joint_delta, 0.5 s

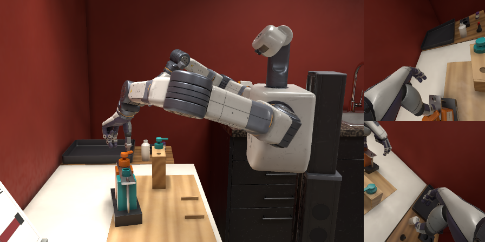R joints 101 66 -72 111 -91 81 -154, 518 -265 1089, 0 0 -100, 93 37 0, 52, tips 15 13 125, 24 80 126, 7 80 125, -10 40 66, -22 39 59. L joints 116 42 -111 104 93 -48 25, 573 109 991, 0 0 -100, -79 61 0, 69, tips 15 -6 125, 24 -89 125, 7 -90 125, -10 -40 66, -22 -39 60. Torso joints 610. Base. Camera 233 1191 1317, 12 -97 -20, -99 -12 2

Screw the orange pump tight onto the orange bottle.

R501500500499501501500499t500500500i501500500m500500500r500500500l500500500 L526584504546524471453502t499502500m500500500r500500500l500500500 T499 B500500500
